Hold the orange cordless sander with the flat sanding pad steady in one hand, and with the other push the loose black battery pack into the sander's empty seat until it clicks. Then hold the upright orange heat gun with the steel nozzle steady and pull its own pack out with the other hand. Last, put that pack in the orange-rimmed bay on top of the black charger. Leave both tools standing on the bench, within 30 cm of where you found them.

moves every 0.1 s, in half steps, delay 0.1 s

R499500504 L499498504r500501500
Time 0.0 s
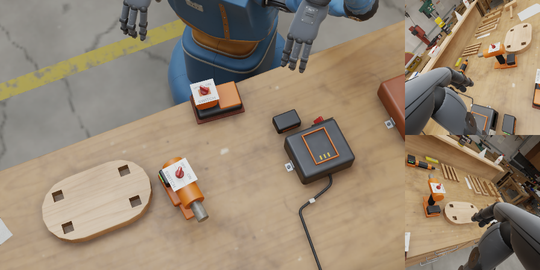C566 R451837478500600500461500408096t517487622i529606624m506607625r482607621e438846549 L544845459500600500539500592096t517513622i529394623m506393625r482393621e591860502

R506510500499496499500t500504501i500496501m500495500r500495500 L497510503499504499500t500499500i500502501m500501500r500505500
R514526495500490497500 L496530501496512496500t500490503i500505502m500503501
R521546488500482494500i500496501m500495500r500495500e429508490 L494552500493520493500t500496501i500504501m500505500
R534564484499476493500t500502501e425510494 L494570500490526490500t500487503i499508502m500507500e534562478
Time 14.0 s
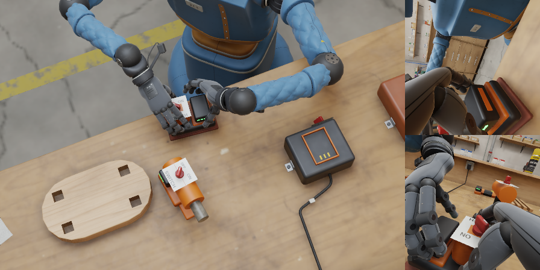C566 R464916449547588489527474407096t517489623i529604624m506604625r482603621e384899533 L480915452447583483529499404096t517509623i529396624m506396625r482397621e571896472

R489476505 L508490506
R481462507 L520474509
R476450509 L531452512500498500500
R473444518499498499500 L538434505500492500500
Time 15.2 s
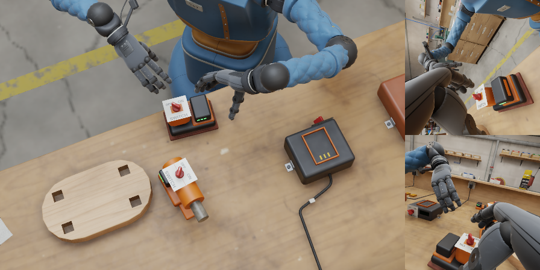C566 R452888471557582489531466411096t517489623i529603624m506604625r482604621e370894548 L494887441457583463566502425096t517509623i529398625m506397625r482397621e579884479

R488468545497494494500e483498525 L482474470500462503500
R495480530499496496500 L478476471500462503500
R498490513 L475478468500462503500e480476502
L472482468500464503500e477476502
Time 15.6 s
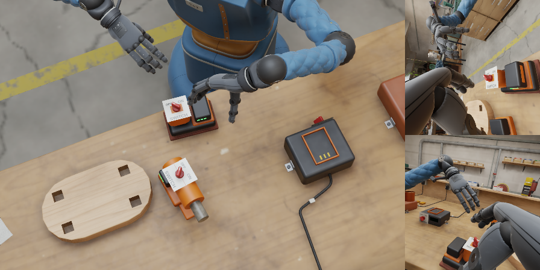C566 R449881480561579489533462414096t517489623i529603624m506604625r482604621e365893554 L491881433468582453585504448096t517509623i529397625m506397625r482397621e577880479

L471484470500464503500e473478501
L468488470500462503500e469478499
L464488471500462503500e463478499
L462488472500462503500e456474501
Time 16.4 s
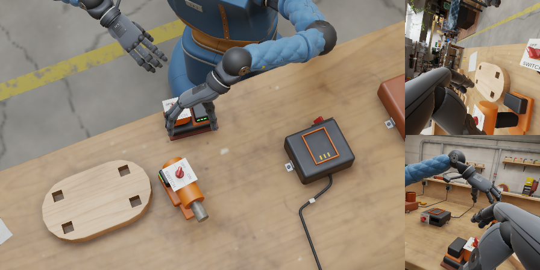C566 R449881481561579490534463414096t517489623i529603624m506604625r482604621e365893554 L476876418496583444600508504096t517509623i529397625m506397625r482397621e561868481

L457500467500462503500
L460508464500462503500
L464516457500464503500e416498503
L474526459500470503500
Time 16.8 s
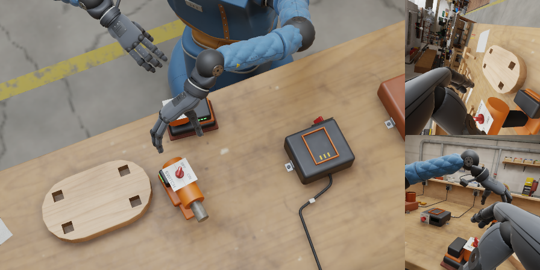C566 R449881481561579490534462414096t517489623i529603624m506604625r482604621e365893554 L467877410511583445594510533096t517509623i529397625m506397625r482397621e546864482

L488532464499480501500
L498530474500490500500
L502512490
hold
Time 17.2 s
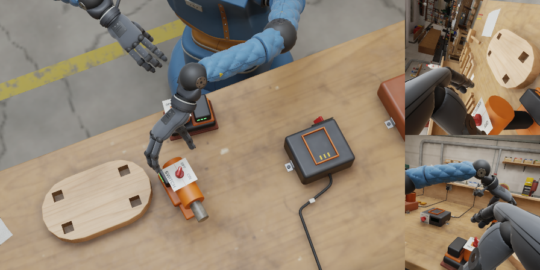C566 R449881481561579490534463414096t517489623i529603624m506604625r482604621e365893554 L464883401519584448587510548096t517509623i529397625m506397625r482397621e536866481

hold
hold
hold
R503498500 L504502501
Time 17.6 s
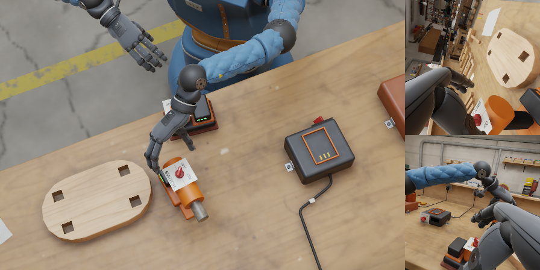C566 R449881481561579490534462414096t517489623i529603624m506604625r482604621e365893554 L464884401518583448587510548096t517509623i529397625m506397625r482397621e536866481

L506500503
R504498501
hold
L501498504
L501502501
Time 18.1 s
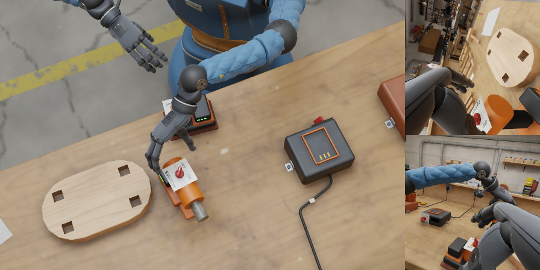C566 R450881480561579490534462414096t517489623i529603624m506604625r482604621e365893554 L464884401518583448587510548096t517509623i529397625m506397625r482397621e536867481

L506514492
L509530483
L512536480
L512534480
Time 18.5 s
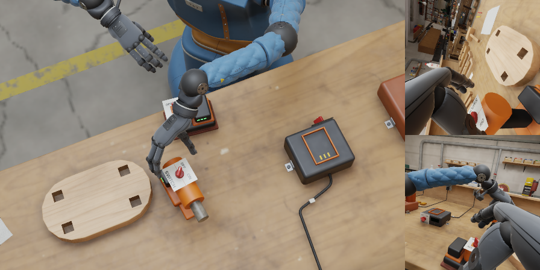C566 R450881480561579490534462414096t517489623i529603624m506604625r482604621e365893554 L465888399519584448587510548096t517509623i529397625m506397625r482397621e537869480

L509530483
L507526485
L509524486
L507522487
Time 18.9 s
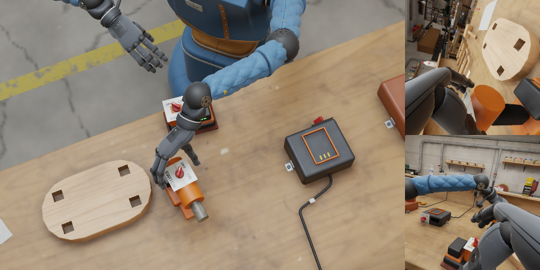C566 R450881480561579490534462414096t517489623i529603624m506604625r482604621e365893554 L466895394518584448587510548096t517509623i529397625m506397625r482397621e538873477

L506512494
hold
L504500501
hold
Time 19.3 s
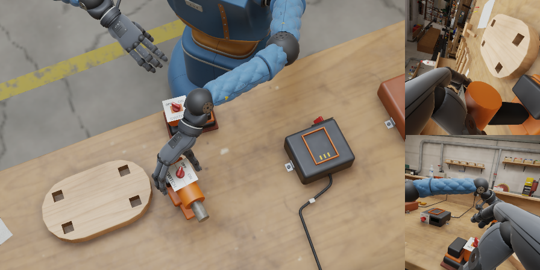C566 R450881481561579490534462414096t517489623i529603624m506604625r482604621e365893554 L467898392518584448587510548096t517509623i529396624m506397625r482397621e538874476

Lt500494501i500502501m500503500r500502500
Lt500488501m500509500r501508500
Lt500485501i500501500m500512500r501511500
Lt500488500i500499500m500512500r501511500
Lt500503500m500512500r501511500
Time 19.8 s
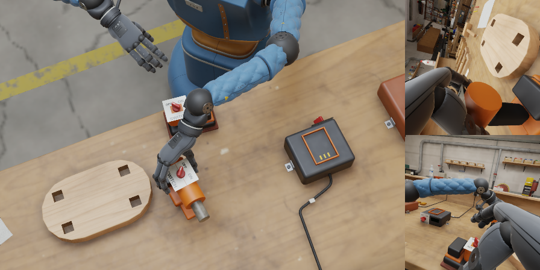C566 R450881480561579490534462414096t517489623i529603624m506604625r482604621e365893554 L467898392518584448587510548078t517497624i529398625m506407624r483406621e538875476

Lm500512500r501511500
L503498503m500512500r501511500
Lt500489500i500502501m500499500r500496500
Lt501472499i499510503m500500499r499492500
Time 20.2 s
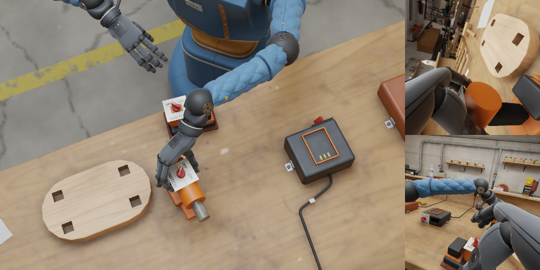C566 R450881480561579490534462414096t517489623i529603624m506604625r482604621e365893554 L467898392519584448587510548077t517502624i529397624m506421625r484418621e538875476

Lt502459495i499518504m500503499
L501494501t502464493i499522503m500507498r500498500
L500478503t504462492i498524503m500509499r500505500
L501460504i499522501m500509498r500505500e479490510
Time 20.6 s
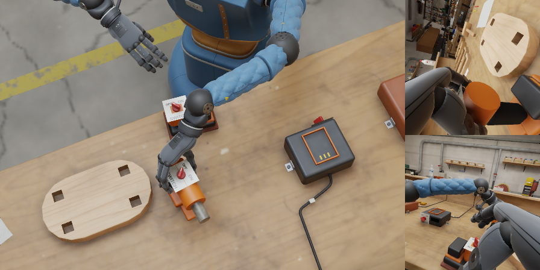C566 R450881480561579490534463414096t517489623i529603624m506604625r482604621e365893554 L467899392519584449587509548061t516490624i528405627m506420624r484410621e538875476

L501448507t504462491i499514500r500505500
L500446508i500510501m500510498r500505499
L500468508t500465489i500509498m500522495r500507499
L501486504
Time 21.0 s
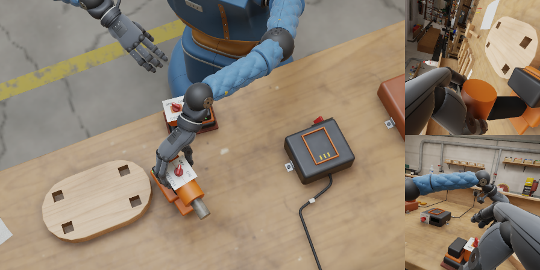C566 R450881481561579490534462414096t517489623i529603624m506604625r482604621e365893554 L467890392519583448587510548052t520484624i527414627m506416624r484413621e535872478

hold
Lt499465490i500508500r501507500
hold
hold
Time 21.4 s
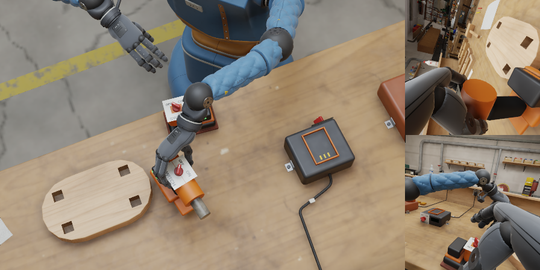C566 R450881480561579490534463414096t517489623i529603624m506604625r482604621e365893554 L467890392519583448587510548051t520484624i527416626m506417624r484414621e534872478

L503492506t498465489i500508499
L503490509i501508499
Lt497465489i501508499
Li501508500
Li501507500
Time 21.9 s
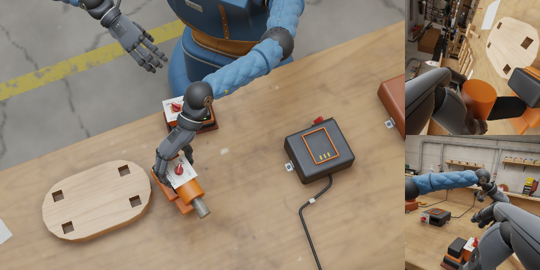C566 R450881480561579490534462414096t517489623i529603624m506604625r482604621e365893554 L467889392519583448587510548051t519484624i527416625m506417624r484414621e535871478

Li501507500
L508494509499506501500i501507500
L518492516499514501500i501507500
L529490522499522501500t498465490i501507500
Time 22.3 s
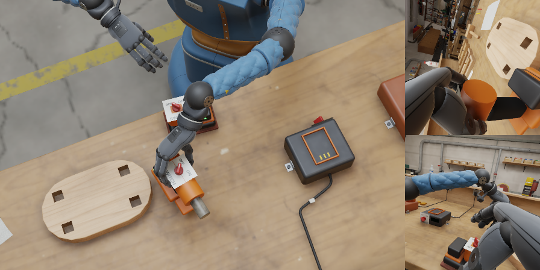C566 R450881480561579490534462414096t517489623i529603624m506604625r482604621e365893554 L468890393518583447588510546051t518484624i527416626m506417624r484414621e536871478

L536492526500530500500i501507500
L541494528500534500500i501507500
L540494530497534500500i502507500
L540492533497536500500t498465490i502507500e558522497
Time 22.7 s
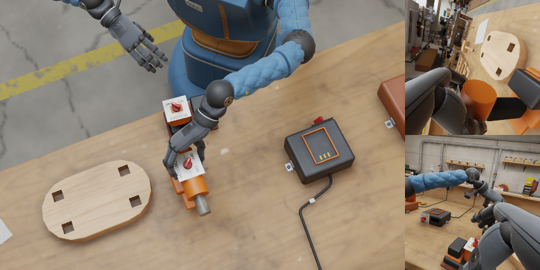C566 R450881480561579490534462414096t517489623i529603624m506604625r482604621e365893554 L475889397506583444596511526051t518484624i527416626m506417624r484413621e551873476

L540490533499536501500i502507500e545520495
L539492532500536500500i502507500e540526498
L538496530500536500500i502507500e533528496
L538494533500538500500i502507500e528526498
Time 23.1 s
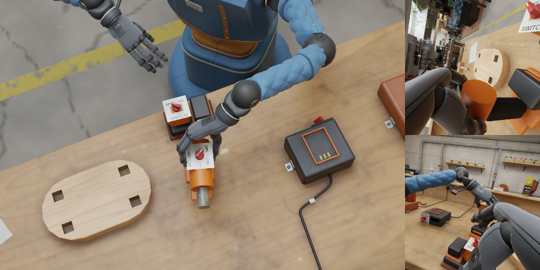C566 R450881480561579490534463414096t517489623i529603624m506604625r482604621e365893554 L483889403491581442599511499052t517484624i527416626m506417624r484413621e564878476

L536492535499538499500t498465490i502507500e521520499
L533492535497536500500i502507500
L533496535500536500500i502506500
L533496535500536500500i502506500r500507500
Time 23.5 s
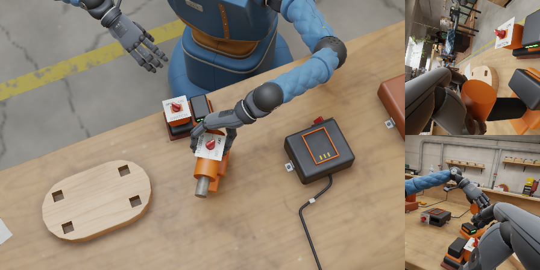C566 R450881480561579490534463414096t517489623i529603624m506604625r482604621e365893554 L491889410475580445595510471052t517484624i527416626m506417624r484413621e572882476

L533494535499536499500i502506500
L530496534499536499500i502506500
L529496536500538500500t498465490i502506500r500507500
L529496536500538500500i503506500
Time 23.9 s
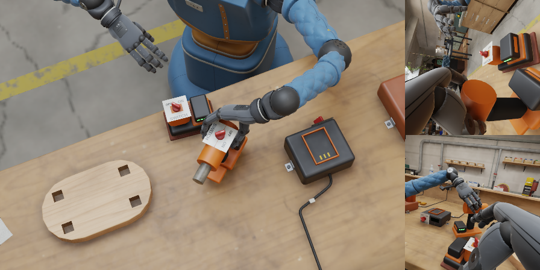C566 R450881480561579490534463414096t517489623i529603624m506604625r482604621e365893554 L497889416461579453584509446052t517484624i527416626m506417624r484413621e575886476

L528496537499536499500i503506500
L526498539499536499500i503506500r500507500e493498496
L526498539500536500500i503506500
L525496537499536499500i503506500
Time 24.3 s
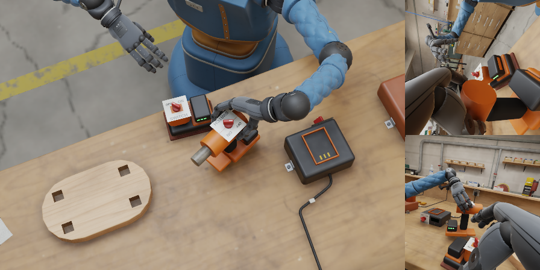C566 R450881480561579490534462414096t517489623i529603624m506604625r482604621e365893554 L503890424450579464565508425052t516484624i527416626m506417624r484412621e576888476

L523496539499536499500i503506500r500507500
L522502540499536499500i503506500r500507500
L519508537499534499500i503506500r500507500
L515518530499526499500i503506500r500507500
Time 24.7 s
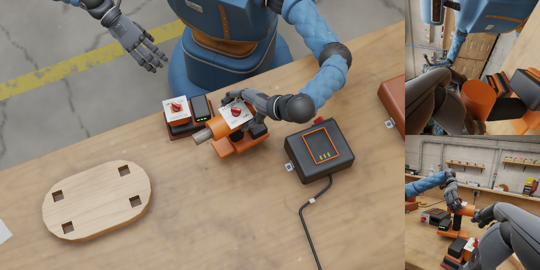C566 R450881480561579490534462414096t517489623i529603624m506604625r482604621e365893554 L509891432442578478542506409052t516484624i527416626m506417624r484412622e576889475

L510528521500516500500i503506500r500507500
L505530511501508499500i503506500r500507500e504512499
L501522507i503506500r500507500
L500510506i503506500r500506500
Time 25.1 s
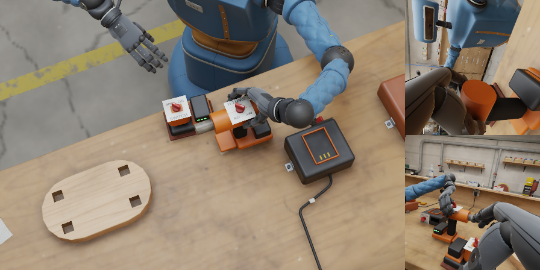C566 R450881480561579490534463414096t517489623i529603624m506604625r482604621e365893554 L511897436440578486529505404052t516484624i527416626m506417624r484412622e578892475

Li503506500r500506500
L500498503i503506500r500506500
Li504506499r500506500
Li504506499r500506500
Rt500502501i500498501m500498500r500498500 L499500504t499482497i502503500m500511499r500503500
Lt501500500i500500501m500501500r500501500
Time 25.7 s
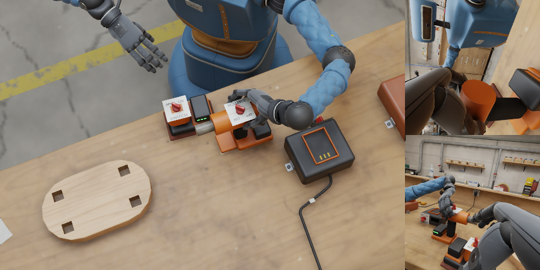C566 R450881480561579490534463414096t517489623i529603624m506604625r482604621e365893554 L511899436440579487529506405051t516484624i527416625m506417624r484412622e579893476

Ri500499500 Lt500501500i500499501m500499500r500499500
Lt500501500i500498500m500498500r500498500
Li500497500m500497500r500497500
Lt500501500i500496500m500497500r500496500
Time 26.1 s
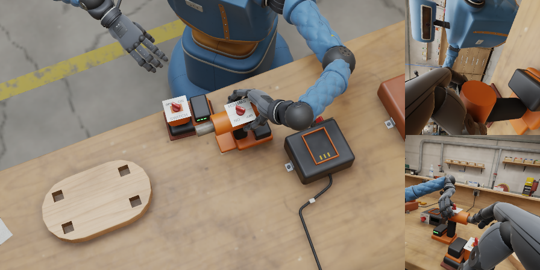C566 R450881480561579490534463414094t517492623i529601625m506602625r482602621e365893554 L511899436440579487529506404056t516488624i527415626m506415625r484411622e579893476

Lt500510499i501489500m500492500r499491500
Lt501518499i501485499m500488500r499486500
Lt501521499i501486498m500484500r499490499
Lt501514500i501491498m500488500r499491499
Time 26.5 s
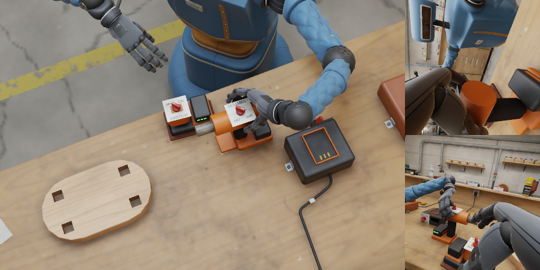C566 R450881480561579490534463414094t517491623i529602625m506602625r482602621e365893554 L511899437440579486529506404075t516497623i528404626m506407625r483402622e579893476

Lt500505500m500495500
Li500497499
L506488506t500498501r500501500
L517472509i500499500r500502500
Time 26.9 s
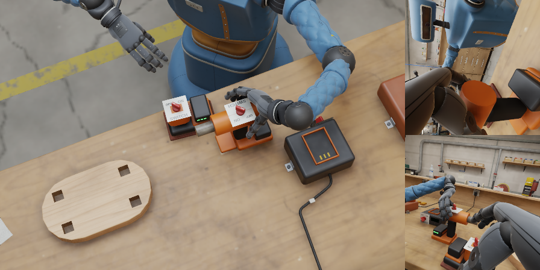C566 R450881480561579490534463414094t517491623i529602625m506602625r482602621e365893554 L511899436440579487529506404096t517510623i529396624m506397625r482393621e579893476

L532454513i500501500r500503500
L544440516i500503501r500503500
L545438515r500502500
Re503504494 L538446511e493468507
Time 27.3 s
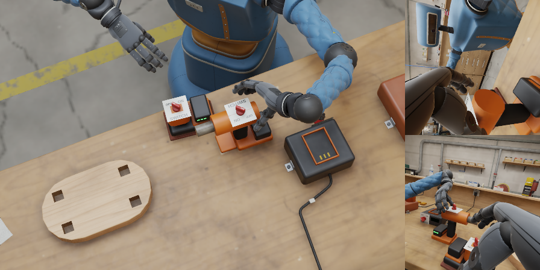C566 R450881480561579490534463414094t517491623i529602625m506602625r482602621e365893554 L518891438440579486529506404096t517509623i529396624m506397625r482396621e580890477

L524464508507490502500e504478510
L510482507524470505500
L503496503541446508500
L500498503554430512500
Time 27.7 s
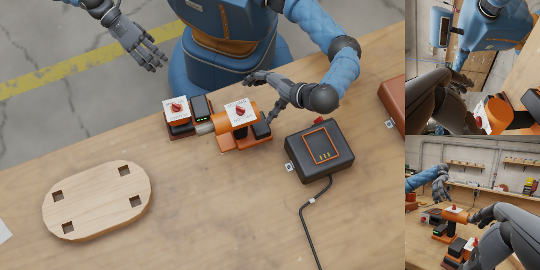C566 R450881480561579490534462414094t517491623i529602625m506602625r482602621e365894554 L523883440440579487539514409096t517509623i529397625m506397625r482397621e583887480

L501496504559420515500
L501496504562418515500
L500498503561420517500
L499498501559422515500
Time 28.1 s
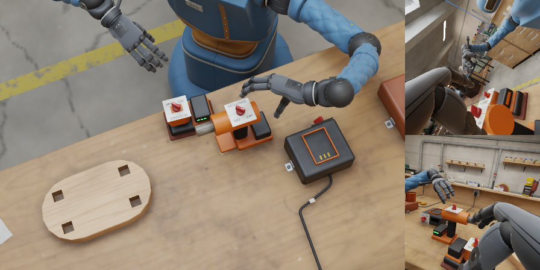C566 R450881480561579490534463414094t517491623i529602625m506602625r482602621e366893554 L524883440441579486576550459096t517509623i529397625m506397625r482397621e600896489

R500498500 L499498504555428514500
R507496493 L499496504548436512500
R513496488 L499496504544440511500
R520496481 L499496504541444511500
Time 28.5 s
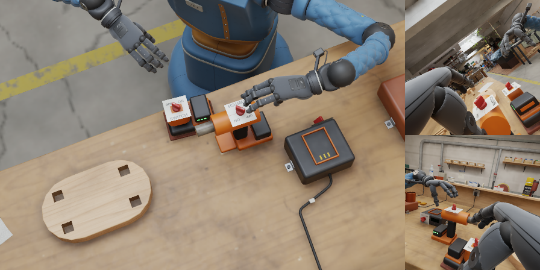C566 R451881480561579490534463414094t517491623i529602625m506602625r482602621e366893553 L523883440440579487575561527096t517509623i529397625m506397625r482397621e611901500

R529494472 L499496504541446511500
R536492462500502500500 L501498504535450508500
R542492457 L506500506523464503500
R546492453499502499500e545484460 L511504509514476497500
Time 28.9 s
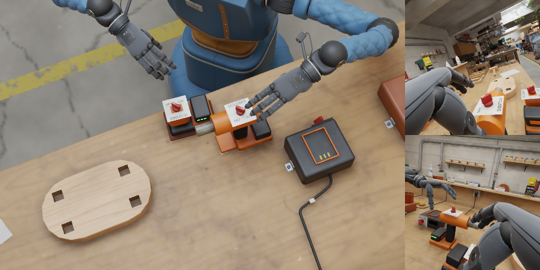C566 R457880473561579490534463413094t517491623i529602625m506602625r482602621e372891546 L524883440441579486550550571096t517509623i529397625m506397625r482397621e614902504

R548492451 L515510513514476492500
R547492454 L517510514516472490500
R546494453499502501500 L517510512516468490500
R546492453 L514512512516468490500
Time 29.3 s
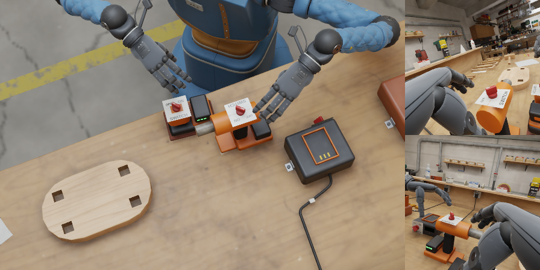C566 R468879461561578490533463413094t517491623i529602625m506602625r482602621e383888537 L527886442447583484536539585096t517509623i529397625m506397625r482397621e615901505

R546492453499502499500 L512514513516468490500
R545494454 L510514510516468490500
R546496456 L506514509517470489500
R546500458 L503516509517470489500
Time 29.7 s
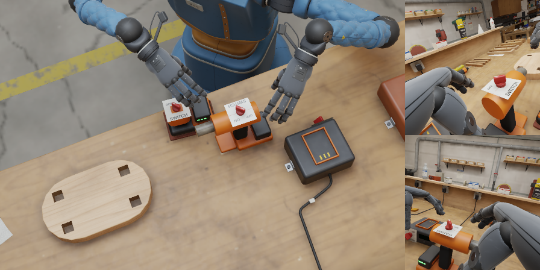C566 R478878450561579489532463413094t517491623i529602625m506602625r482602621e396886529 L531890443457589483515526595096t517509623i529397625m506397625r482397621e613899503

R545506463 L498518507516468490500e479470481
R544512468 L493520504516468490500e472470474
R540516475e547496488 L487520501517470489500e467470468
R533520482500502500500e535492494 L483528497519470490500
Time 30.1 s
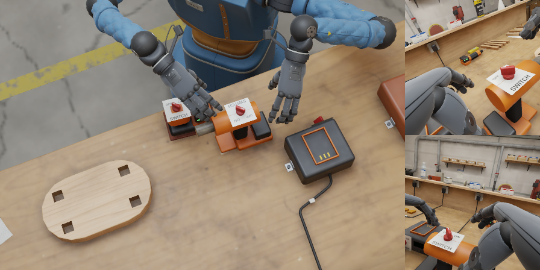C566 R489880441561579489532463413094t517491623i529602625m506602625r482602621e410886523 L531894444468594485492513599096t517509623i529397625m506397625r482397621e609893499

R523516492e523500495 L479534498516470490500
R516514499e513504496 L480542500513474490500e464480471
R506506500497502500500 L483544497509482494500e478488483
L489536500504490499500
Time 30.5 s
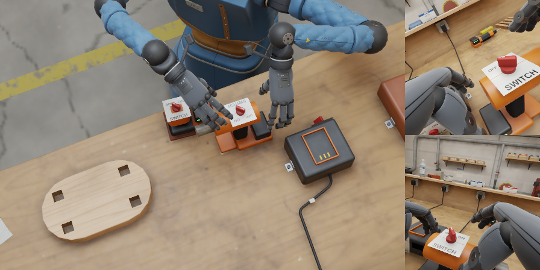C566 R494885437561579489532463413094t517491623i529602625m506602625r482602621e414884523 L528903443478597491471502596096t517509623i529397625m506397625r482397621e601888492

R500496506 L494518503501496499500
L497504503
hold
hold
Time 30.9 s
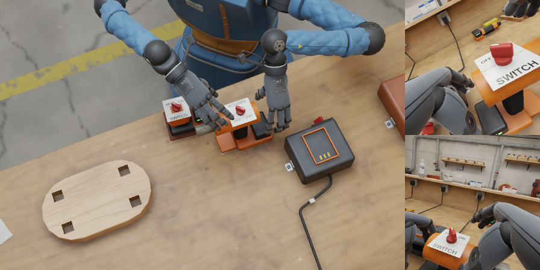C566 R495885437561579488531462413094t517491623i529602625m506602625r482602621e414884523 L526909443479597492466500594096t517509623i529397625m506397625r482397621e600887491

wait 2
R497496506 L496496501
hold
R497498506
L499496501
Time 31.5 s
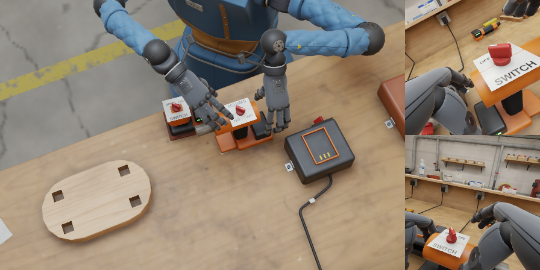C566 R495885437561579488531462413094t517491623i529602625m506602625r482602621e414884523 L526908443479597492466500594096t517509623i529397625m506397625r482397621e599887491

hold
Rt500501500i500499500m500499500r500499500 Lt500499500i500501500m500501500r500501500
R508508500 L497508500
R518524496e516508493 L493524498
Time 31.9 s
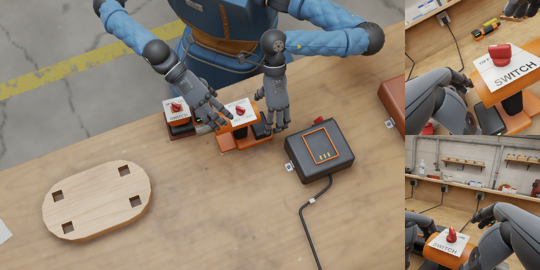C566 R495885437561579488531462413093t517492623i529601625m506602625r483602621e414884523 L526909442479597492466501594094t517508623i529398625m506397625r482398621e599887491

R524534493e519508493 L492532497
R523530495 L490532498
R524526499 L492528500
R523526500 L493528501
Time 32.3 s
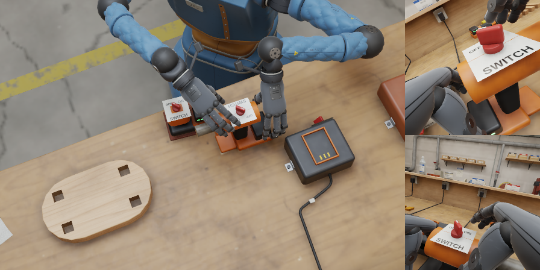C566 R500892435561579488531462413092t517492623i529601625m506602625r483601621e417885522 L524916441479597492466501594094t517508623i529398625m506398625r482398621e599890490

R518524499 L494524500
R517522500 L494522500
R510514502 L496512501
L497502503
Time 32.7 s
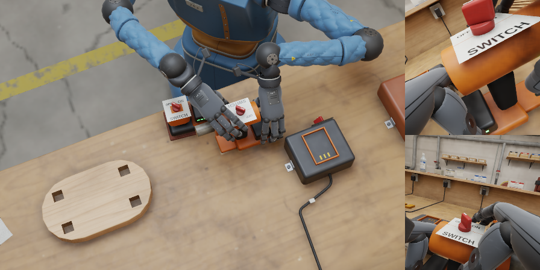C566 R505898434561579488531462413092t517492623i529601625m506602625r483601621e420888520 L523922441479597492466500594094t517508623i529398625m506398625r482398621e599892489

hold
hold
Rt500503500i500498500m500499500r500499500 Lt500497501i500502501m500501500r500502500
Rt500509500i499492500m500493500r501493500 Lt500491500i499508500m500507499r501507500
Rt500513500i499488500m500488500r501489500 Lt500486500i499512500m500512500r501512500
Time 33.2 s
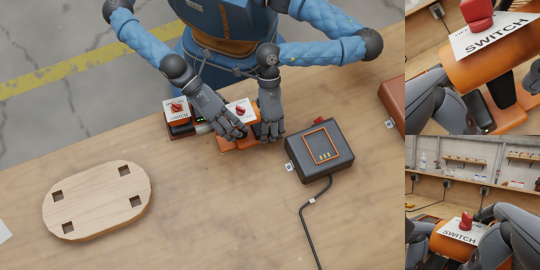C566 R504898434561579488531462413089t517494623i528599625m506601625r483601621e420888520 L523922441479597492466500594092t517507624i529399625m506398625r483399621e599892489

Rt500512500i499488500m500488500r501489500 Lm500512500r501512500
R500496506t500513500i500502500m500488500r501489500 Lt500490499i499509499m500513500r501512500
Rt500514500m500488500r501489500 Lt500495500i500501500m500501500r500504500
Rt500501500m500488500r501488500 Lt501479500i499508501m500503500
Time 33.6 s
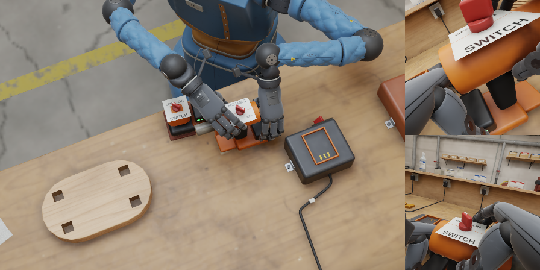C566 R505898434561579488531462413065t517508623i528593625m506586625r484586621e420888520 L523922441479597492466500594071t517497623i528410624m506410625r484414621e599892489

R499496504t501509500i499490501m500500499r500499500 Lt502465496i499517500m500507499
Rt502523497i498479500m500499499 Lt502460494i498522499m500511499
Rt503538492i498473499m500495498 Lt503462494m500512499
Rt503538491i498476499m500493499 Lt504461493i498525498m500515498r500502500
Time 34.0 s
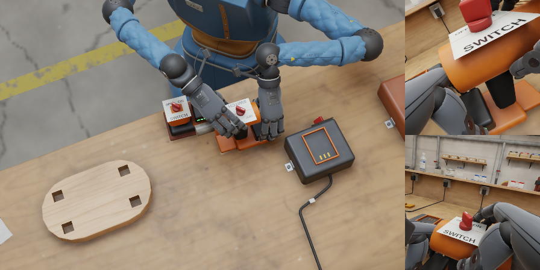C566 R505898434561579488531462413059t517511624i528591625m506581624r484583621e420888520 L523922441479597492466501594069t516494623i528409625m506408625r484413621e599892489

Rt503540490i498475499m500492499r500498500
hold
R499500504
R500506503
R500510503
